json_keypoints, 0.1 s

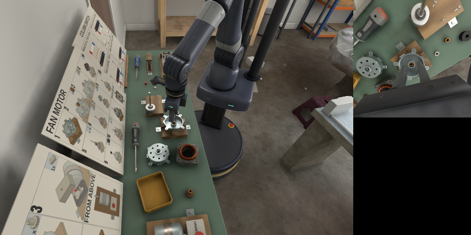R 452 -126 75, 0 -2 -100, -99 -15 0, 30. Base. Camera 946 45 652, -64 -20 -75, -35 93 5
{"arm": {"points": [452.1, -123.4, 195.3, 477.0, -122.6, 75.3, 427.7, -129.9, 75.3]}, "base": [0.0, 0.0, 0.000]}

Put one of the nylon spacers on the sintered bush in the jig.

{"arm": {"points": [440.9, -125.6, 203.3, 466.1, -127.1, 83.4, 416.3, -127.8, 83.3]}}
